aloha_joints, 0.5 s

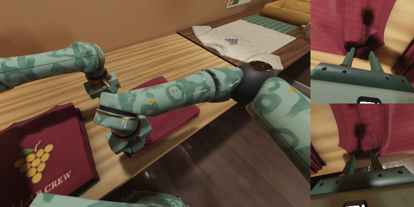R joints 98 -6 -94 110 -133 111 40, 318 85 39, 2 -2 -100, 64 -77 3, 42. L joints 95 52 -87 113 116 -105 -48, 492 227 39, 2 -3 -100, -63 78 -4, 42. Torso joints 212. Base. Head 6 53. Camera 198 7 437, 60 6 -80, 10 -99 0
[1.660, 0.907, -1.514, 1.965, 2.024, -1.825, -0.830, 0.39, 1.706, -0.097, -1.632, 1.917, -2.325, 1.933, 0.701, 0.38, 0.212, 0.000, 0.000, 0.000, 0.101, 0.921]

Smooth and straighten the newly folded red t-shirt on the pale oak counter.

[1.663, 0.909, -1.519, 1.970, 2.024, -1.833, -0.824, 0.39, 1.700, -0.101, -1.631, 1.914, -2.326, 1.928, 0.703, 0.38, 0.212, 0.000, 0.000, 0.000, 0.101, 0.921]
